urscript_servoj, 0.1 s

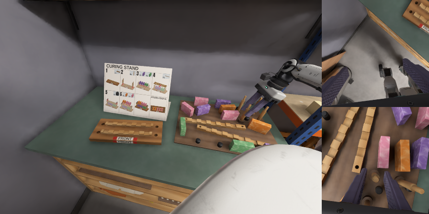R joints 92 101 -101 57 -67 83 -95, 266 -712 89, 21 23 -95, 74 -67 0, 40. L joints 144 27 -126 72 -44 99 -146, 480 216 404, 0 0 -100, 0 -100 0, 128. Torso joints 383. Base. Head -36 40. Camera 139 -50 532, 62 -45 -64, -59 -81 0
servoj([1.6068, 1.7566, -1.7576, 0.9888, -1.1736, 1.4564, -1.6515]) # right
rq_move(175) # right
servoj([2.5089, 0.4668, -2.2075, 1.2579, -0.7764, 1.7358, -2.5564]) # left
rq_move(0) # left
set_torso([0.383])
set_base([0.000, 0.000, 0.0000])
set_head([-0.6267, 0.6967])

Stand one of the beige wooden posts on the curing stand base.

servoj([1.6071, 1.7569, -1.7542, 0.9888, -1.1757, 1.4595, -1.6504]) # right
rq_move(255) # right
set_base([0.000, 0.000, -0.0001])
